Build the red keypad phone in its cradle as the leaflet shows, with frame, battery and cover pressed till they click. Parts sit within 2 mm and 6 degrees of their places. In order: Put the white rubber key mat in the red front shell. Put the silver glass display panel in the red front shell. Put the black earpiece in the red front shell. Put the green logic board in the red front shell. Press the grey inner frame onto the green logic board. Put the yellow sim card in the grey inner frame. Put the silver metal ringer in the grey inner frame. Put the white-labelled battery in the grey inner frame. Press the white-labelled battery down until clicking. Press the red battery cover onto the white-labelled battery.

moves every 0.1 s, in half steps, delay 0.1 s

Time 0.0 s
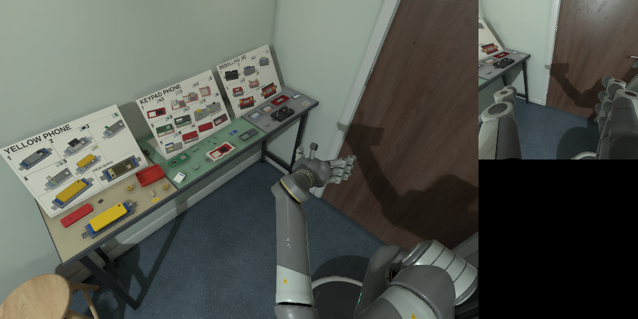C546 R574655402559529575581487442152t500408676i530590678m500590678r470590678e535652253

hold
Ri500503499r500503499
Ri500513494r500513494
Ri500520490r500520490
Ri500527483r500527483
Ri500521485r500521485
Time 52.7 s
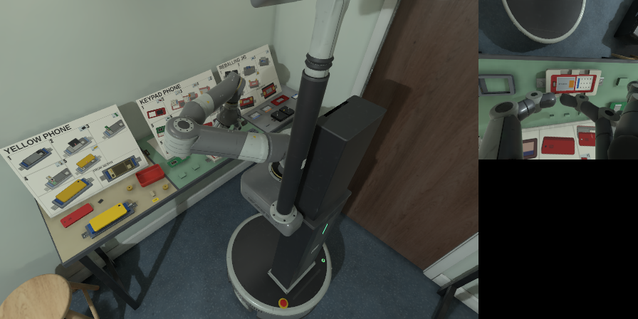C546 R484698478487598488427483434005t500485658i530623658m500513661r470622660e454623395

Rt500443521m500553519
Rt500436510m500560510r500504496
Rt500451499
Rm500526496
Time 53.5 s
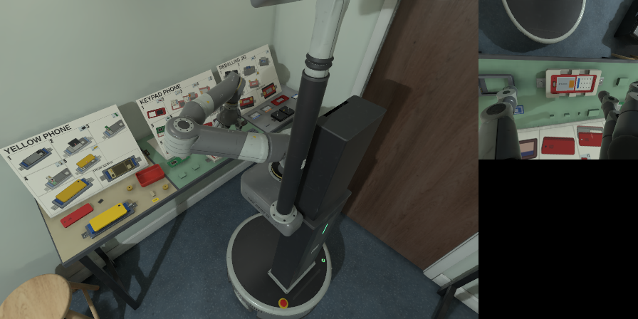C546 R484698478487599488427483434152t500409676i530625657m500590678r470621660e454623395

R500488500m500489500
R498486499502494501500t500510499m500489499
R498488499503490502500t500508499m500489499e498506489
R497488498506486502500t500507500m500489500
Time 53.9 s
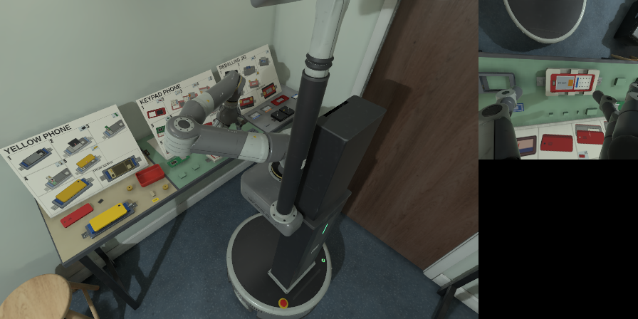C546 R484696477487599489429483432134t500420677i530625657m500577678r470621660e454622395

R492488497509484501500t500506500m500488500
R487488494513482502500t500507499m500487500
R485488494513480502500t500507499m500488500
R481490492515478503500t500508499m500488500
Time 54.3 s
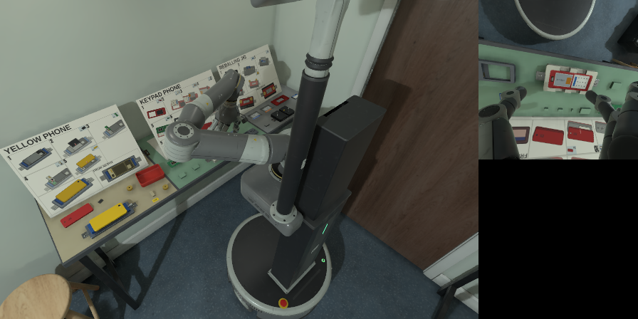C546 R483693477487599494438487423110t500428676i530625657m500562678r470621660e455625389

R480492491515478503500t500508500m500488500
R477494487515478503500t500509500m500488500
R475494490515480503500t500510500m500488500e508528457
R474496489515480503500t500510500m500488500e509532455
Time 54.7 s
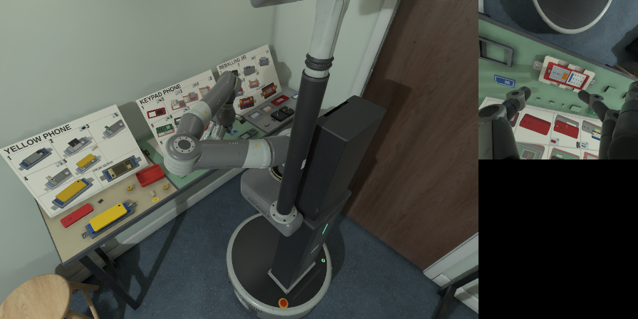C546 R478691475485599503452496412087t500437676i530625657m500547678r470621660e456629379

R472496488515480506500t500510500m500488500e512528455
R470496487515480506500t500510500m500488500
R470498487515480506500t500512500m500488500
R469498486514478507500t500512500m500488500
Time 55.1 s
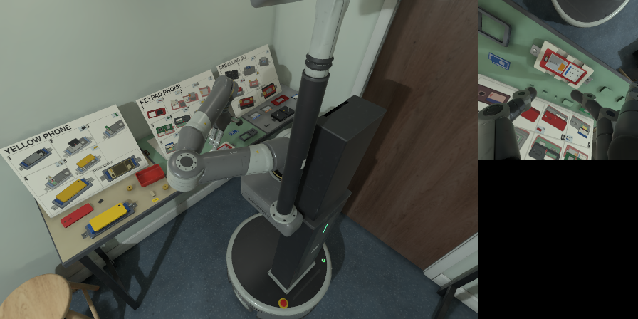C546 R472690472481597512467505406061t500448676i530625657m500532678r470621660e459636369

R466498486514478507500t500512500m500488500
R464500485513478506500t500512500m500494500
R464500485512478508500t500512500m500495500
R464500485512478508500t500512500m500496500e516518470
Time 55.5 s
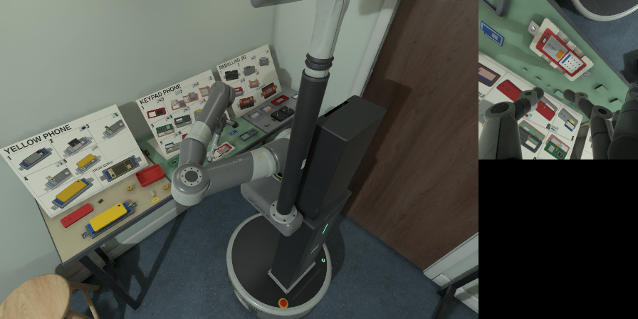C546 R464690469473595519483515403034t500462676i530625657m500519678r470621660e463640361

R461500485512478508500t500512500e514524476
R458502483510476507500t500512500
R460502484509476504500t500501499m500497499
R460502484509476501500t500503499i500498502m500493498r500502498
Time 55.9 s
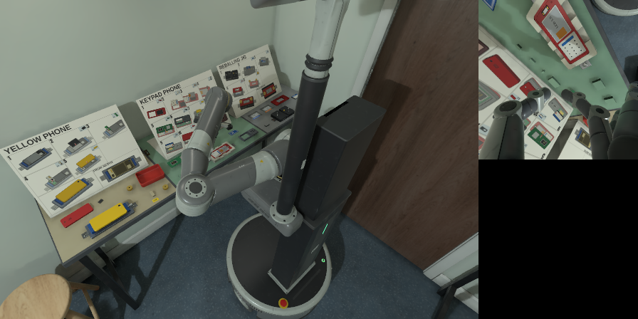C546 R455690466465591522499523403017t500476676i530625657m500516678r470621660e466645355

R460504484507474497500t500502500i500500499m500499500r500504497
R459504486505474493500t500505499i500499501m500496498r500503497
R462504488501476491500t500507498i500496503m500493497r500499501e496508502
R468504490499480487500t500501501i500503497m500503501r500502498
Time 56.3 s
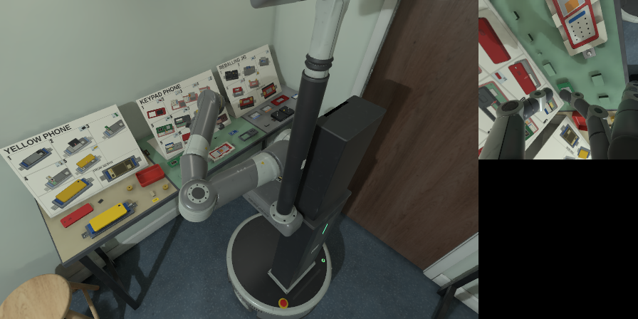C546 R445691462463591519518528406010t500479675i530622660m500512677r470623659e468647352

R472504491499482484500t500501500i500502498m500500501r500500499
R474504492497482483500t500500501i500504497m500507502r500502498
R477506494495482482500r500505496
R479508495494482481500t500501501m500504501r500505496
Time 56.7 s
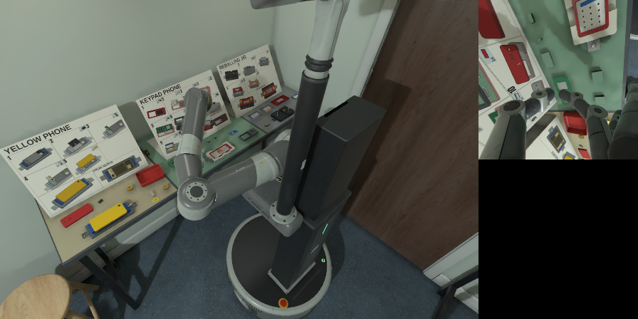C546 R439692460471595514536524410007t500481675i530624657m500511677r470620661e467647354

R480508494495482479500
R482506495495482482500i500501499
R483508496495482482500
R488510496494484484500
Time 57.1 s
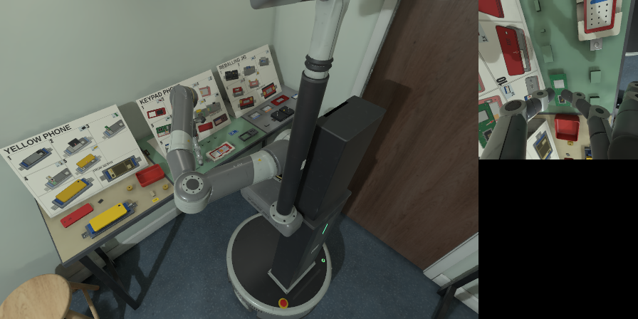C546 R435694458485599507551514415010t500482676i530623658m500515678r470624658e464645359

R490512498495484487500i500502498e487506523
R491510499496486488500e489504519
R493512500495488489500e491500516
R496512499497488493500r500502498
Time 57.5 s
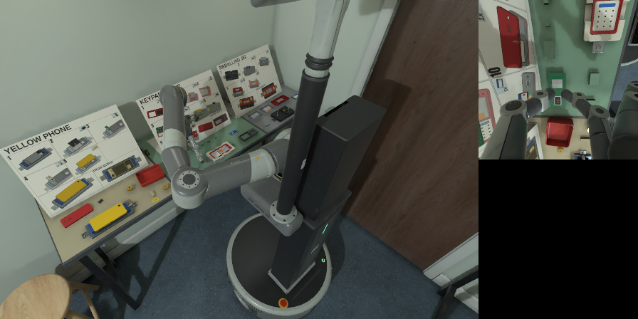C546 R433696458496600502562504422010t500482676i530623659m500515678r470623658e461645363

R498512499498490496500
R500510500
R500510500500498500500
R500508500
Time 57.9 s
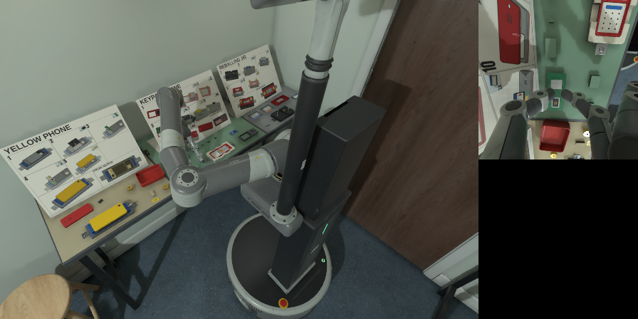C546 R432699457500600500567500426010t500482676i530623659m500515678r470623659e460646365

hold
hold
hold
hold
R502508501
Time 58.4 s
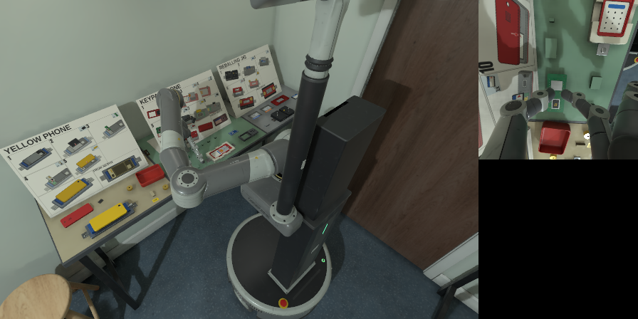C546 R432700457500600500568500426010t500482676i530623659m500515678r470623659e460647364

R502518501
R501520503
R499516502
R500510500
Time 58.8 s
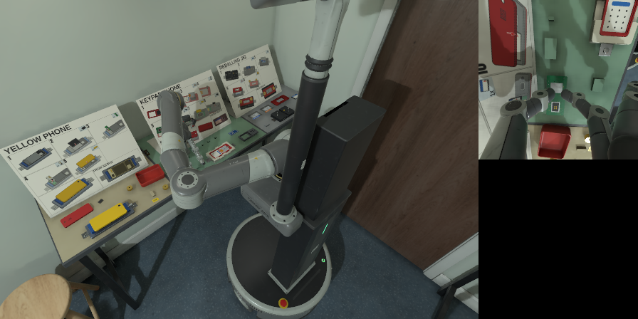C546 R432703458500600500568500426010t500482676i530623659m500515678r470623659e460649364

R501508498
hold
hold
Rt500505500i500502498m500496500r500502498
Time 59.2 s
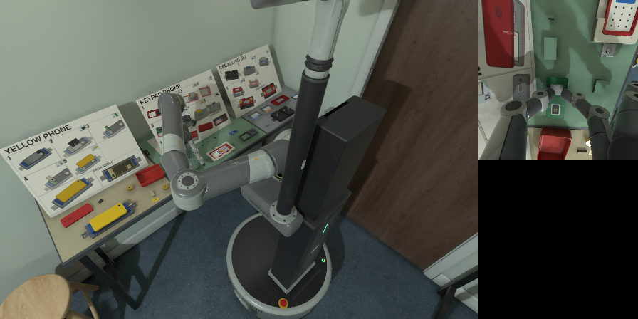C546 R432704458500600500568500426010t500482676i530623659m500515678r470623659e460650364

hold
Rt500506500m500495500
Rt500506500m500495500
Rt500503500m500499500
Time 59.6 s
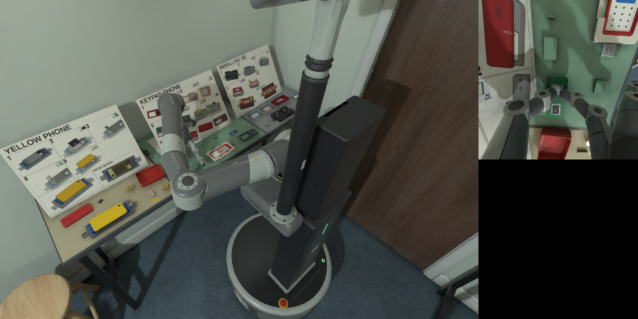C546 R432704458500600500568500426003t500486676i530622660m500512679r470622659e460650364

Rt500503498i500502498m500494497r500501499
Rt500505497i500497502m500492496r500497502
Ri500494505r500494505
Ri500494505r500494505
Ri500497502r500497503
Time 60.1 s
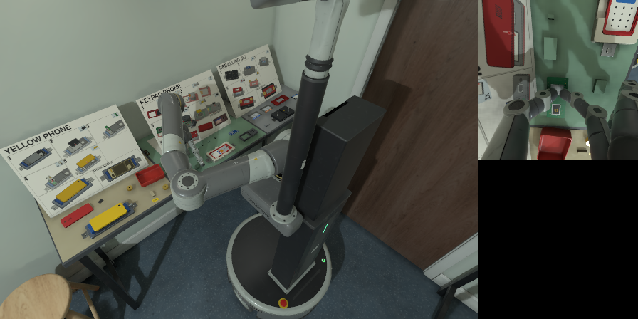C546 R432704458500600500568500426003t500486676i530616664m500512679r470616664e460650364

Ri500498502r500497502
R500500500
R500490500i500498502r500496502
R502478501
R506466502503500507500r500495503e503488495
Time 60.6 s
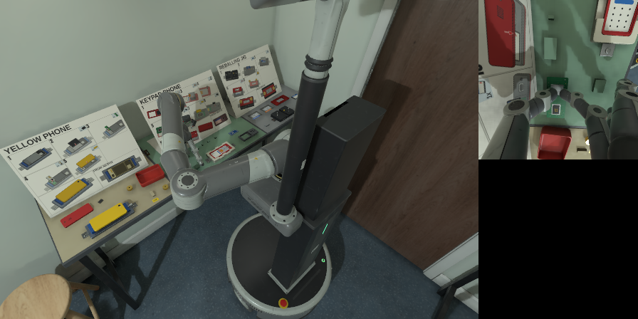C546 R432703458500600500568500426003t500486676i530611668m500512679r470609669e460649364

R510458502507500515500i500499500r500494503e509498484
R516460501510500521500i500498501r500494503
R522468503512500528500i500497502r500495503
R530474506513500531500i500495503r500497502
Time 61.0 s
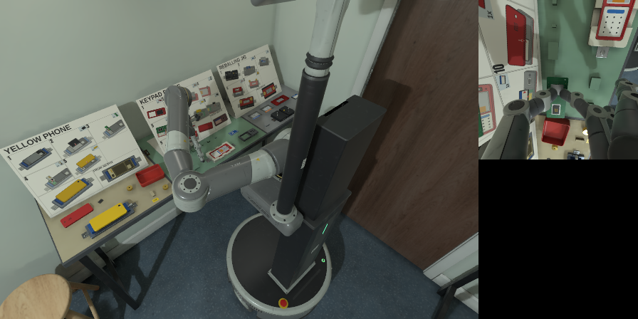C546 R434694458487599506567513427003t500486676i530609669m500512679r470602672e462648361

R536476508514500529500
R548478511516502526500
R560480515517502524500
R577484519510500510500i500498501e495516507
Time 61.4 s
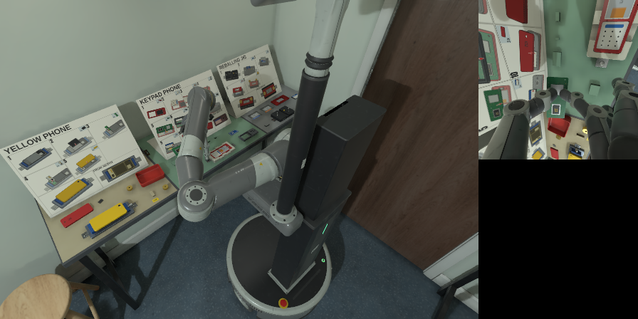C546 R443689461465592517561536429003t500486676i530604672m500512679r470600674e466651354

R588486527501502491500
R589494530494502477500
R586500528489502470500i500498501
R577506526484500467500e460494575
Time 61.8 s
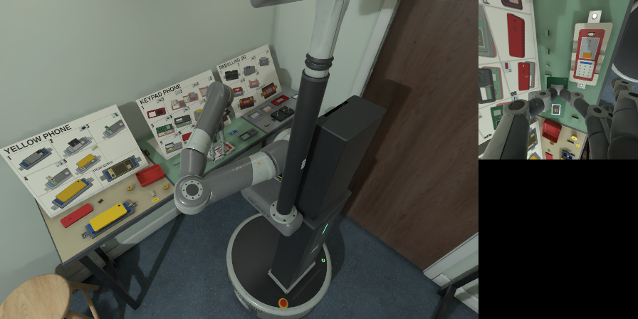C546 R462687466472594518563532429003t500486676i530603673m500512679r470600674e463651360

R568514525481500467500
R560524522482500470500
R552534516483502476500
R535542512487502484500
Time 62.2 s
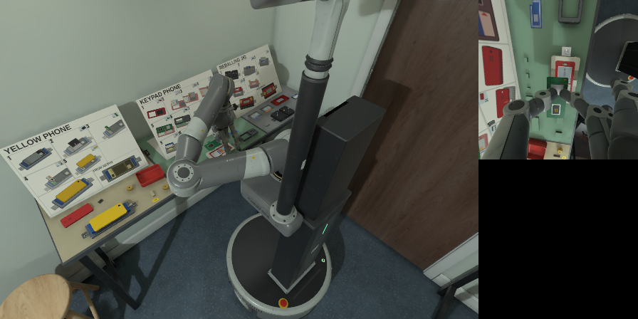C546 R478691471494600505567508427003t500486676i530602673m500512679r470600674e455650375

R517544507492500490500
R506536502
R503524499
R502512501
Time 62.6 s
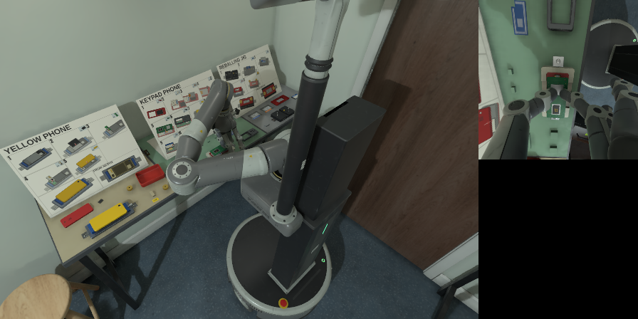C546 R481700472500600500568500426003t500486676i530602673m500512679r470600674e453654381

hold
hold
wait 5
R498502499
R498508499
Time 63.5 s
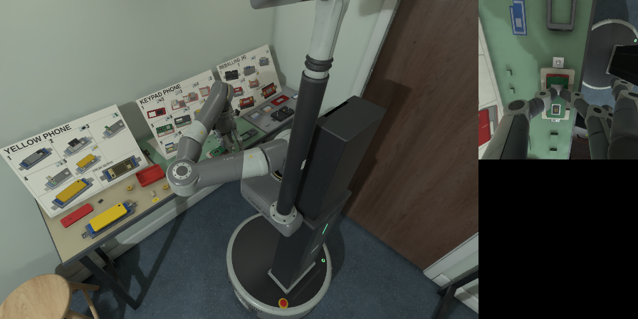C546 R481701472500600500567500426003t500486676i530602673m500512679r470600674e453655381

R500512500e501512498
R502510501e500514500
R502510501t500505498i500499500
Rt500503498i500505497m500494497r500506496
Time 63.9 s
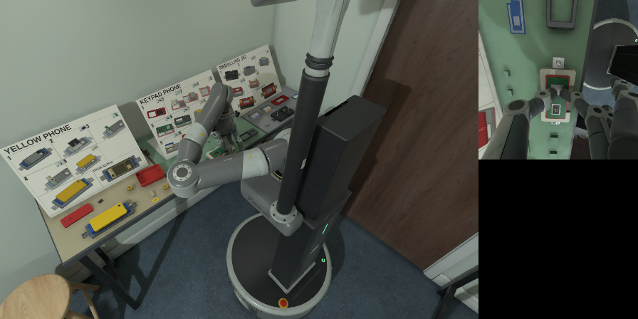C546 R481703472500600500567500426003t500486676i530601673m500512679r470600674e454657380

Rt500500499i500516490m500498498r500515490
Rt500498500i500522485m500501500r500516490
Rt500497500i500516489m500502500r500516489
Ri500509492r500512491
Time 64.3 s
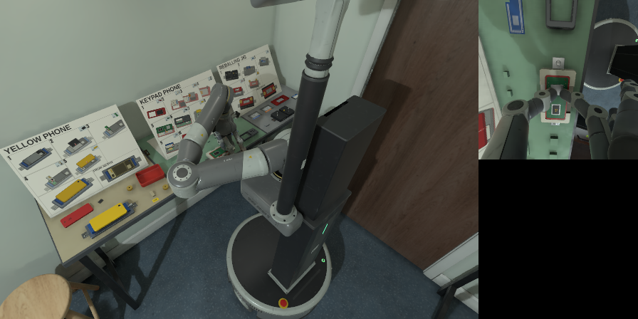C546 R481703472500600500567500426004t500486675i530619662m500513678r470615665e454657380

Rm500501500
Ri500503497
Rt500498501
hold
hold
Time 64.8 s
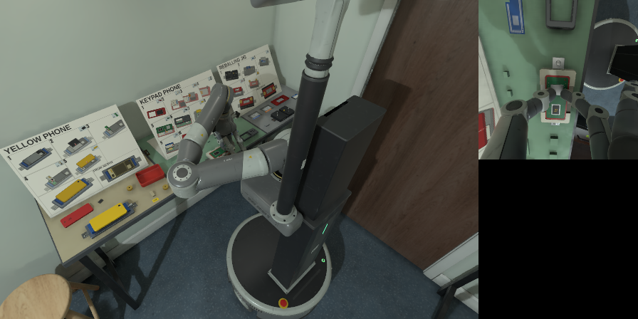C546 R481703472500600500567500426007t500484676i530621660m500514678r470624657e454657380

R500490500t500497501i500505496m500502500
R502478501502500501500t500488500m500510500
R512470508505500506500i500502498m500511500
R524466519510500510500t500492499
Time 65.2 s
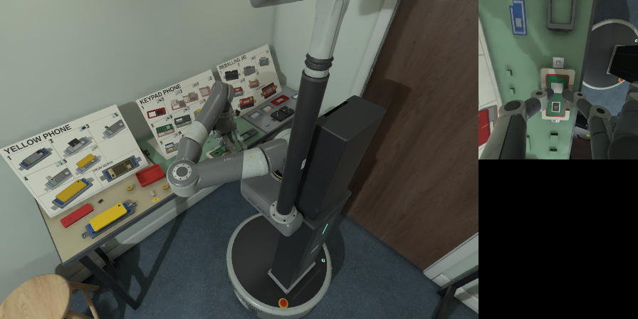C546 R482700472499600501568502426019t500477676i530625657m500519678r470624657e454656380

R542470534515500510500t500497500
R556478546516500511500t500499500e486508563
R563484556514502507500e484514583
R567490561510502502500
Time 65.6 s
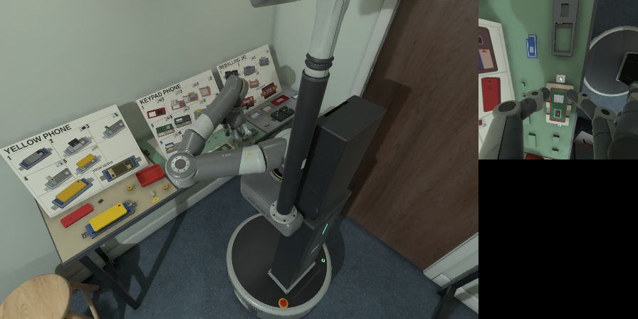C546 R492694481490599512567515427030t500472676i530625657m500525678r470624657e451655389

R569498562505500496500
R567502561498500492500
R557506551490500490500e503504602
R543510540484502489500
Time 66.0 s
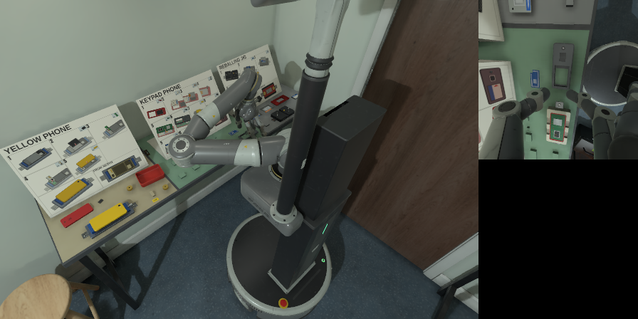C546 R506693495493599513567514427030t500472676i530625657m500525678r470624657e449655412

R527514528482502490500
R515516517487500494500
R507518507493500495500
R502518501497500498500
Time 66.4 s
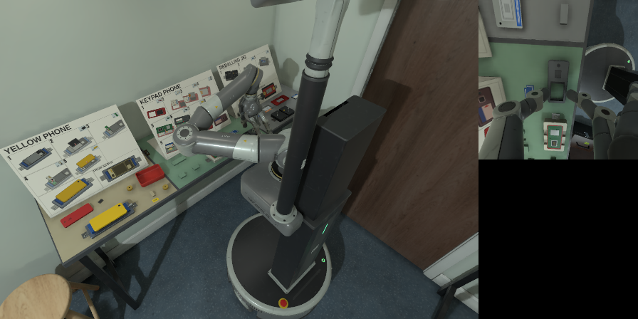C546 R512697500499600501567501426030t500472676i530625657m500525678r470624657e450655427

R500510500498500499500
hold
R500500500
hold
hold
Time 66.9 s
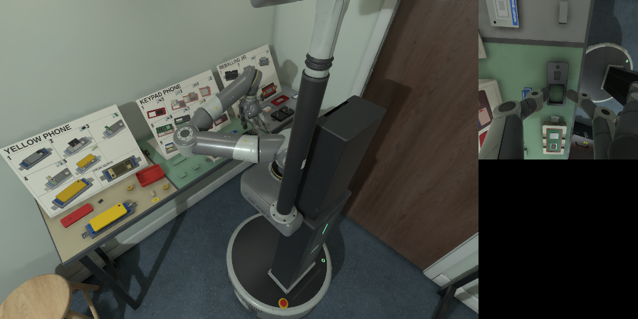C546 R512699500500600500567500426030t500472676i530625657m500525678r470624657e451657428

R502508501
R502518501
R500520500
R500516500
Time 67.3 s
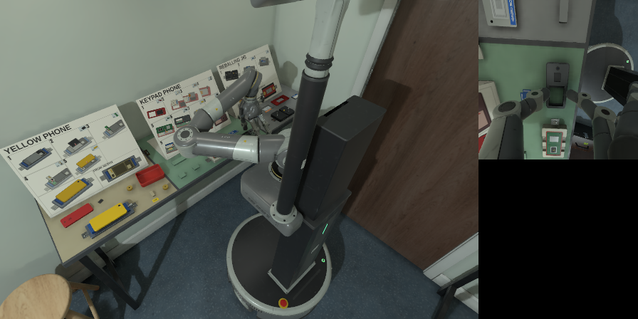C546 R512701500500600500567500426030t500472676i530625657m500525678r470624657e451658428

R500510500
R500508500
hold
hold
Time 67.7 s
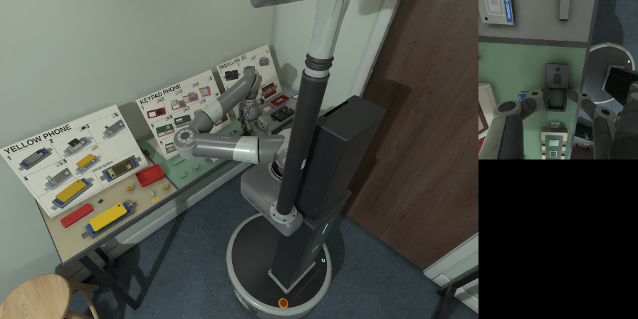C546 R512703500500600500567500426030t500472676i530625657m500525678r470624657e451659427

Rt500504500m500496500
Rt500505500m500495500
Rt500505500m500495500
Rt500505500m500495500
Rt500505500m500499500
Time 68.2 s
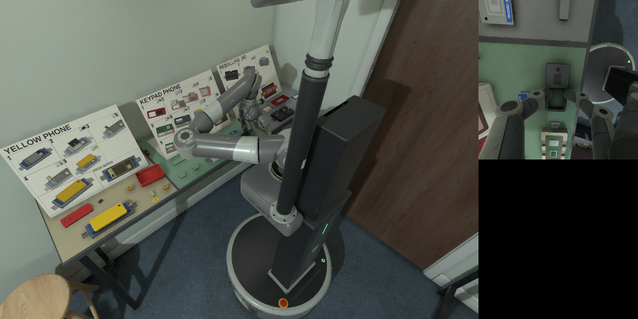C546 R512703500500600500567500426022t500476676i530625657m500521678r470624657e451659427

Rt500501500m500499500
Rt500503499i500498502m500494498r500499501
Rt500505498i500493506m500491497r500495504
Rr500492507
Ri500492506r500492506
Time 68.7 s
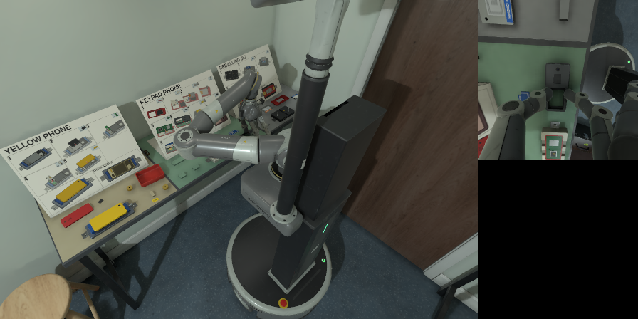C546 R512703500500600500567500426020t500477676i530621661m500521679r470621660e451659427

Ri500492506r500492506
Ri500492506r500493505
Ri500492505r500492505
Ri500493504r500493505
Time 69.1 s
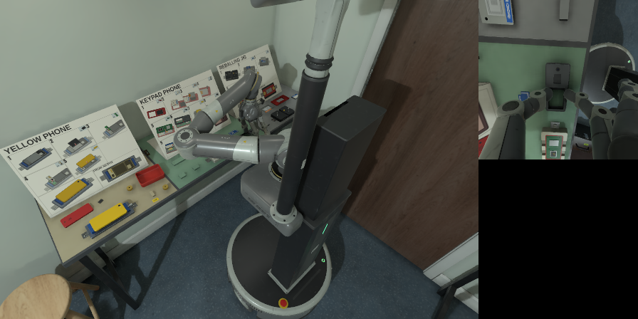C546 R512703500500600500567500426020t500477676i530611668m500521679r470612667e451659427

R500490500i500495503r500494504
R499478497502500501500i500494503r500495503e498496499
R492472490509500504500i500494503r500499501
R482470480517500507500r500499500
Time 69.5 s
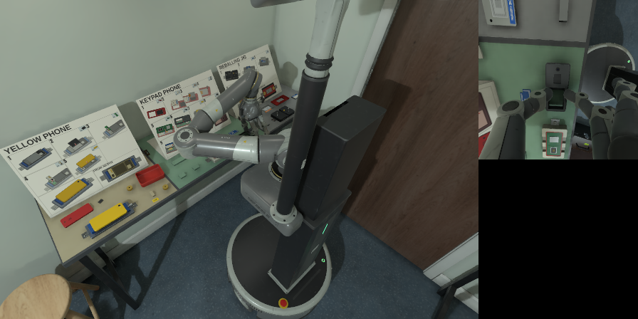C546 R512700500499600502567502426020t500477676i530603672m500521679r470604672e451659427

R463470465518500510500
R446474448516500511500r500501499
R434480437509500508500r500498501e497498381
R429488434501500506500
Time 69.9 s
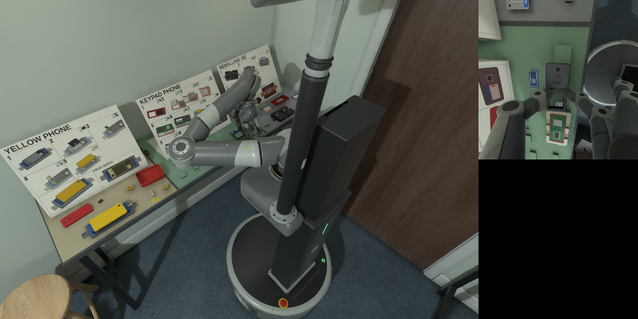C546 R502694491492599515566516427020t500477676i530600673m500521679r470605672e449657411

R428494436493498503500
R428498436488498499500
R433504442486500495500r500498501e520486419
R442510450486500493500e518494439
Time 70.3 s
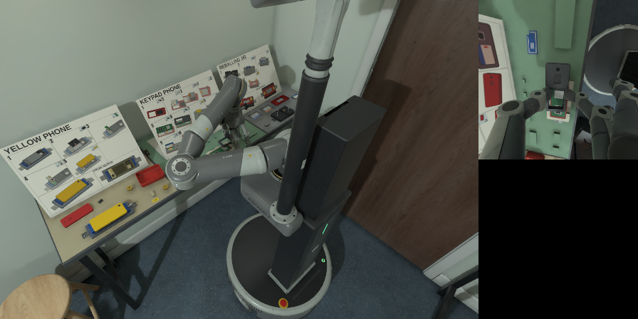C546 R486693476491599510567513427020t500477676i530600673m500521679r470602673e452654386

R456516462485498490500e513494460
R468520476488498489500e509492477
R484522489491500492500e504496491
R495520497e501506498
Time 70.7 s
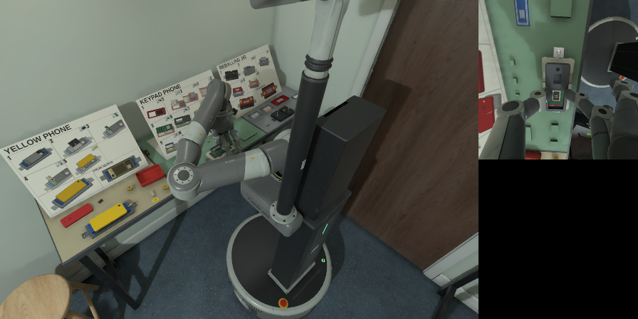C546 R477697468500600501567501426020t500477676i530600673m500521679r470601674e455653375

R498512499
R500504500
hold
hold
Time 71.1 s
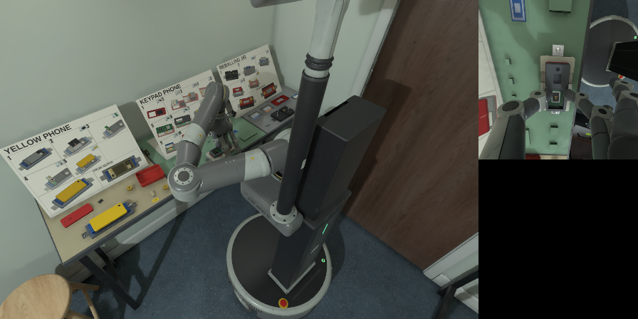C546 R477699468500600500567500426020t500477676i530600673m500521679r470601674e456654375

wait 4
R500500500
R500504500
R500510500
R500510500
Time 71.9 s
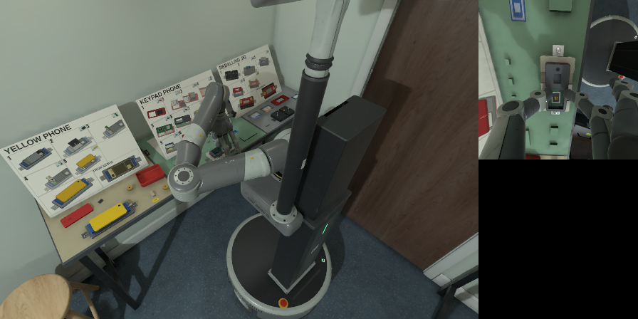C546 R477700468500600500567500426020t500477676i530600673m500521679r470601674e455655375

R500508500
R500508500
R500510500
R500512500
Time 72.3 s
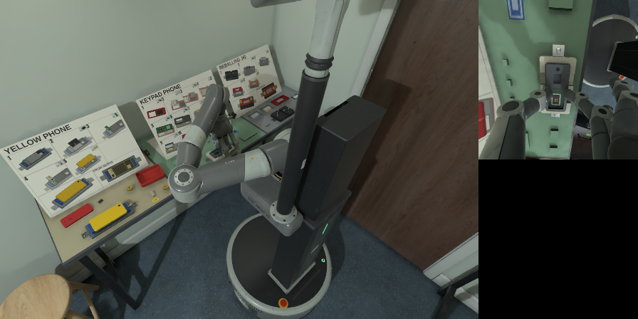C546 R477702468500600500567500426020t500477676i530600673m500521679r470601674e456656374

R500516500
R500520500
R500522500
R500522500
